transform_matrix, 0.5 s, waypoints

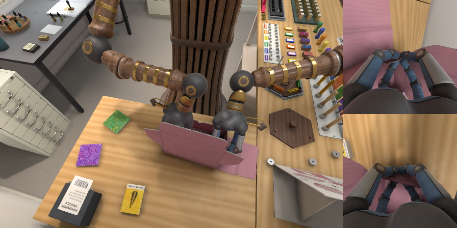R 565 -26 33, 29 -31 -91, -63 65 -42, 11, tips 0 -13 176, 9 -3 174, -6 18 168, -16 6 172. L 613 203 67, 77 -4 -63, 48 69 54, 12, tips 0 16 177, 15 1 177, -1 -16 177, -16 -2 177. Base. Camera 863 107 728, -50 -18 -85, -26 97 -5
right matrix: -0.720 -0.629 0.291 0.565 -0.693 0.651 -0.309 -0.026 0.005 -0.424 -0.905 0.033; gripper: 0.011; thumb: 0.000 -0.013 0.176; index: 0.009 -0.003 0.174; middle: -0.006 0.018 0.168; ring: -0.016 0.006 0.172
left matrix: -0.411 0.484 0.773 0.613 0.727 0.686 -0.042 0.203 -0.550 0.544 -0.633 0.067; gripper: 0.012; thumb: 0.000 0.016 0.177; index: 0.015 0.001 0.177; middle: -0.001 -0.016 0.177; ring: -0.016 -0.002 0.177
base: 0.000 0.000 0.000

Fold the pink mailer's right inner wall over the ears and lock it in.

right matrix: -0.712 -0.634 0.301 0.564 -0.694 0.700 -0.167 -0.026 -0.104 -0.328 -0.939 0.032; gripper: 0.000; thumb: 0.000 0.014 0.156; index: -0.024 0.000 0.146; middle: 0.000 0.001 0.157; ring: 0.014 0.000 0.150
left matrix: -0.547 0.669 0.504 0.584 0.743 0.665 -0.076 0.220 -0.386 0.332 -0.860 0.109; gripper: 0.075; thumb: 0.000 0.048 0.179; index: 0.048 0.000 0.179; middle: 0.000 -0.048 0.179; ring: -0.047 0.000 0.179
